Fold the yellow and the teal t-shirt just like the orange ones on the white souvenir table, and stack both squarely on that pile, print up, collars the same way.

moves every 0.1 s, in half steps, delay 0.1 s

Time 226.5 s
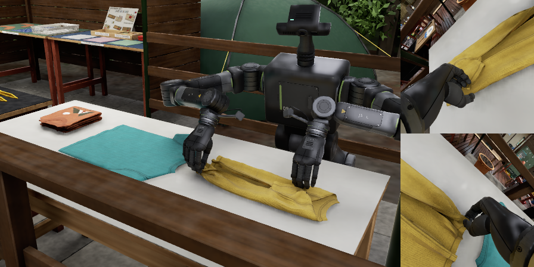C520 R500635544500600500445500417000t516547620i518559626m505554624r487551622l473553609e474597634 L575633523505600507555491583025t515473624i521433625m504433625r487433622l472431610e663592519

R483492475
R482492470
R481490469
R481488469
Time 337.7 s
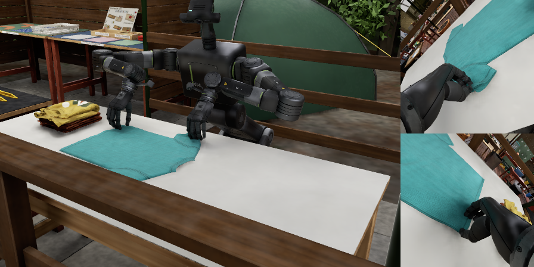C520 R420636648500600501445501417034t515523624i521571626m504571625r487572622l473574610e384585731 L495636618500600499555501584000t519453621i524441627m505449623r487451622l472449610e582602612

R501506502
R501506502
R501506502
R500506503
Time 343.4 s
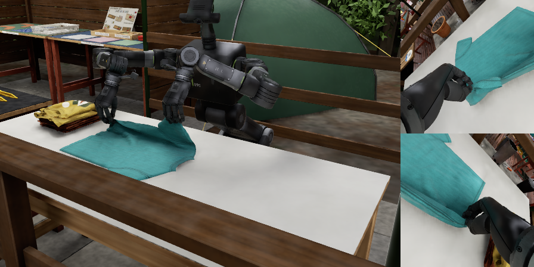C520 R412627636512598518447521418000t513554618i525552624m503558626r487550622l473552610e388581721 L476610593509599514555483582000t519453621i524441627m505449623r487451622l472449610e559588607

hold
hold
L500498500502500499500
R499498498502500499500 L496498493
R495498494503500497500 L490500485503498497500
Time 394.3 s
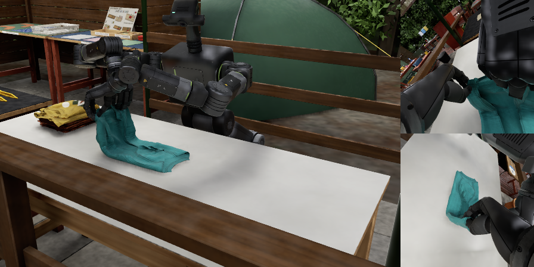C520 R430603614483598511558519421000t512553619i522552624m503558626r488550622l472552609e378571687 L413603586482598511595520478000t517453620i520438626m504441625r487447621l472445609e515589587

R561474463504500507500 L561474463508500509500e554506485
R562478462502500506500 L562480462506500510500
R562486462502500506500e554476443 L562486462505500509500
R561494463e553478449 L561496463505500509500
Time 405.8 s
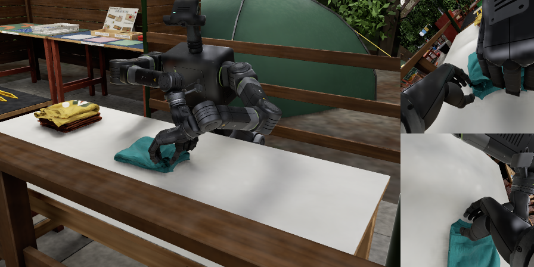C520 R488627576493600505554508416027t515526625i521568625m504568625r487569622l472570609e422580649 L472628547482598512594520474028t515475624i521432625m504432625r487431622l472429609e555604585

R506474500497512497500t500498500i500502500m500502500r500502500l500502500 L506474495495508497500
R504472502497514497500 L505472496495510494500t500502500i500498500m500498500r500498500l500498500
R504470502496514498500t500498500i500502500m500502500r500502500l500502500 L505470496495510494500m500498500
R503472503496514498500 L503470497495510494500
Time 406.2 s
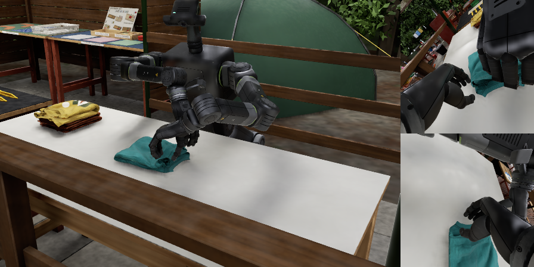C520 R489622575495600503546505411031t514524625i521570625m504570625r487571622l472572609e422577649 L473623546486599509593516467032t515477624i521430625m504430625r487429622l472427609e552600584

R503480503 L504480499
L501490502
hold
hold
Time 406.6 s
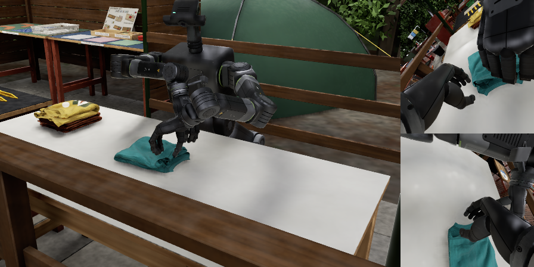C520 R490619575496600502541504409034t514523625i521571625m504571625r487572622l472573609e423575649 L474620545489599508592513464033t515477624i521429625m504428625r487429622l472426609e550597584

hold
B500502498
B498509493
B496520486
B494531478
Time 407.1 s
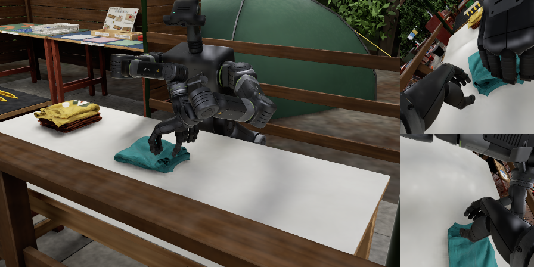C520 R489619575496600502540504409034t514523625i521571625m504571625r487572622l472573609e423575649 L473620545489599508592513463033t515477624i521429625m504428625r487429622l472426609e550597583

B493541471
B492549465
B491555461
B491559458
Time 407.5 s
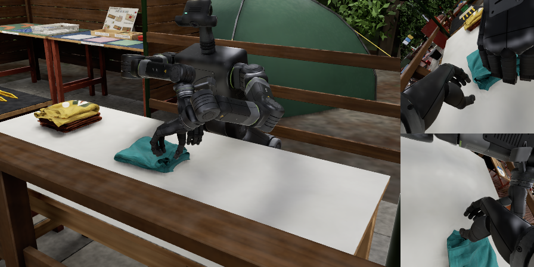C520 R495619568496600503531504405034t514523625i521571625m504571625r487572622l472573609e437575649 L476620540490599509588513454033t515477624i521429625m504428625r487429622l472426609e556598570

B490561456
B490561456
B490561456
B491557459
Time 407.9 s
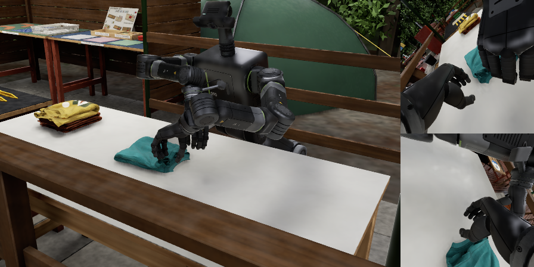C520 R500619561496600503520504402034t514523625i521571625m504571625r487572622l472573609e449575648 L477620535491599510582514444033t515477624i521429625m504428625r487429622l472426609e559598558

B492552463
R498498504 B493544468
B494535474
B495525481
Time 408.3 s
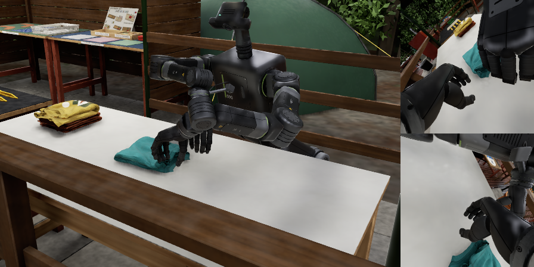C520 R503620553496600504510504401034t514523625i521571625m504571625r487572622l472573609e462575645 L478620530492599511576514436033t515477624i521429625m504428625r487429622l472426609e562597543

B497515489
hold
hold
hold
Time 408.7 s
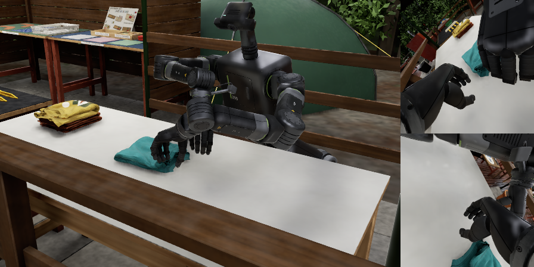C520 R503619551497600504507504400034t514523625i521571625m504571625r487572622l472573609e466575644 L478620529492599511574514434033t515477624i521429625m504428625r487429622l472426609e562597538

hold
hold
hold
hold
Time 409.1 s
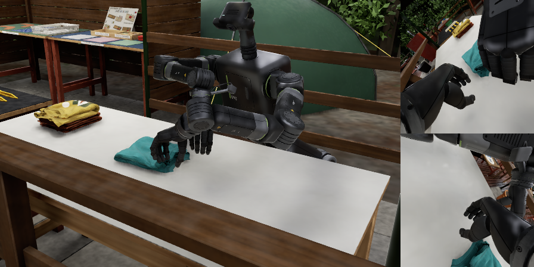C520 R504619551497600504507504400034t514523625i521571625m504571625r487572622l472573609e466575644 L478620529492599511574514434033t515477624i521429625m504428625r487429622l472426609e562597539

hold
R496496511499508498500t501499500l500501500 L498496507499502498500t500502500i500498500m500499500r500498500l500498500
R493496517497516500500t501494500i500505500m500506500r500505499l500506500 L495496510497506500500t500506500i500494500m500495500r500494500l500494500
R491496521497522500500 L493496514496508498500
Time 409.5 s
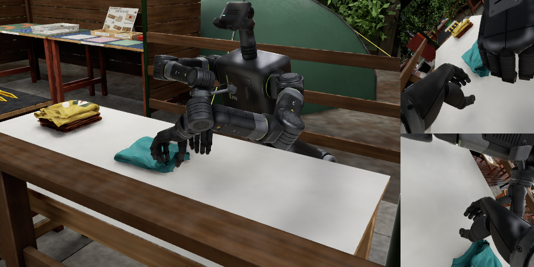C520 R503619552497600503504504400034t515522625i521571625m504571625r487572622l472574609e466574644 L478620529493599511574513433035t515478624i522428625m504428625r487427622l472425609e562597539

R490496522497524500500 L492498515496508498500
R488496523496526498500i500502500m500501500r500502500 L493498514496508498500
R488496523496528498500 L493498514496510498500
R488498523497528500500 L492496515496510498500
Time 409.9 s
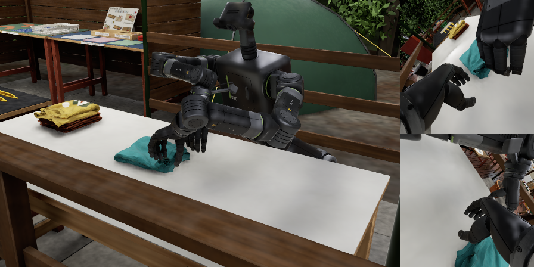C520 R501619556498600501487501401045t515517625i521577625m504577625r487577621l472579609e463572647 L476620531494599509569510429045t515483624i522423625m504424626r487423622l472420609e560597539

R488498526497528500500 L490496516496510498500
R488496526496530501500e495484510 L492498518496510498500
R487496527496530501500e497482508 L493498519496510498500
R485496526497530500500e498486507 L493496519497510500500
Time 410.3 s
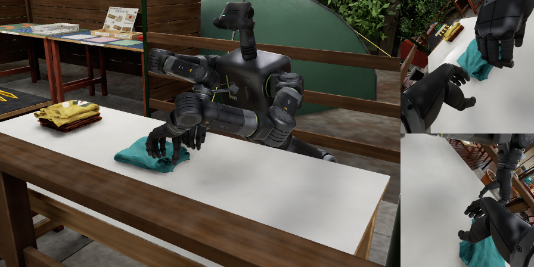C520 R498619561498600499467498406045t515517625i521577625m504577625r487577621l472579609e461570649 L474620534496600506564508424045t515483624i522423625m504423626r487423622l472420609e556596540

R487498525497532500500e500492503 L492496518497510500500
R487496525496532501500e501492502 L490496519497512500500
R487500525496532501500e501492502 L491500521497512500500
R486496523497530500500 L492496518497510500500
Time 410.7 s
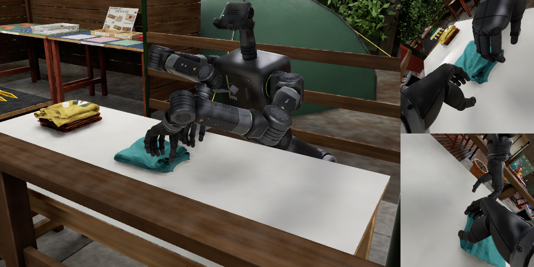C520 R496619565498600497447496415045t515517625i521577625m504577625r487577621l472579609e461567651 L473620537497600505558506419045t515483624i522423625m504423626r487423622l472420609e553596541

R487498525498530501500t500499500m500501500l500501500 L494498518499510498500t500501500m500499500
R487498522498530501500 L493498519500510500500
R487500522497528503500i500501500r500501500e503506495 L493500519500510500500i499499500r500499500l501499500
R489502520497528503500e503512492 L494502518500510500500
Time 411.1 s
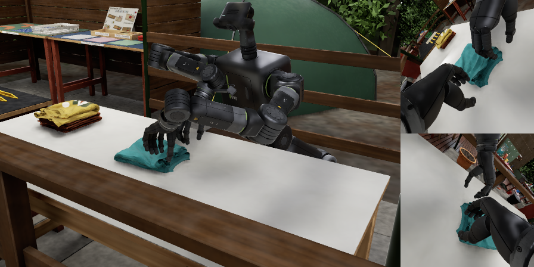C520 R492619570496600495428494430046t515516625i521577625m504578625r487577621l472580609e461566651 L471620541497600504551505414046t515484624i521423625m504423626r487422622l472420609e550595543

R489504520498528501500t500499500i500501500m500501500r500502500l500501500e505506493 L494504518500508500500t500501500m500499500r500499500
R487506519500526503500i500501500r500501500e508500493 L494504518501508502500i500499500
R487506519498526504500t500499500i500501500r500501500e508500493 L496504520501508502500t500501500m500499500r500499500l500499500
R489510518498524504500 L497508518501508502500
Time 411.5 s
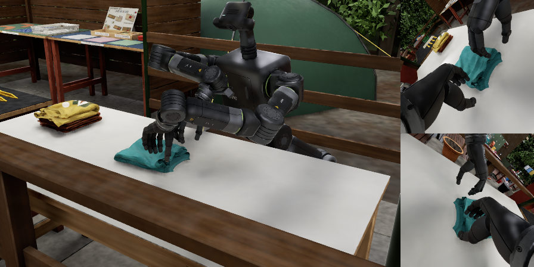C520 R490620573493600496418492443048t515516625i521578625m504578625r487579621l472581609e462566650 L470621544497600505547506412047t515484624i521422625m504422626r487422622l473419609e548595543

R489510515497522503500t500499500i500501500m500501500r500501500l500501500 L496510517501508502500t500501500i500499500m500499500r500499500
R489510515500522503500 L496508517501508502500
R492510515500520503500t500499500i500501500 L496506517503506500500t500501500i500499500m500499500r500499500l500499500
R493510514500520503500 L497508515503506500500
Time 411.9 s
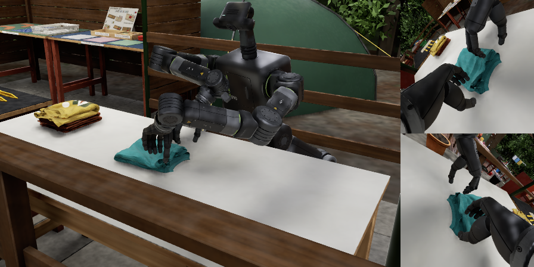C520 R487623576491599496410490457049t515515625i521579625m504579625r487580621l472581609e463567649 L469623547497600506542507409049t514485624i521421625m504421626r487421622l473419609e547597544

R492510512498518504500t500499500i500501500m500501500r500501500l501501500 L499508514t501501500i500499500r500499500
R492512512498516504500 L499508514501504502500
R492510509497514503500l500501500 L498506513501506502500t500501500i500499500m500499500l500499500
R494508508498514501500 L498506513503506500500t500501500
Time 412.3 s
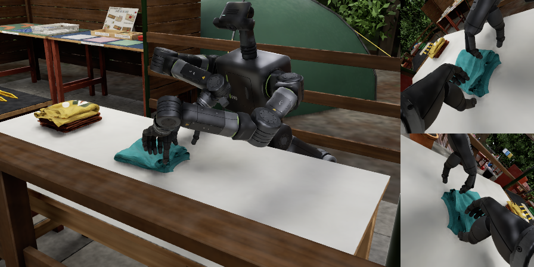C520 R486625578488599496406487469051t515514625i521580625m504580625r487580621l473583609e464569647 L468625549496600508539509408050t515486624i521420625m504421626r487420622l473418609e546599545

R495506507500512503500 L499506511503504500500
R498504507
hold
hold
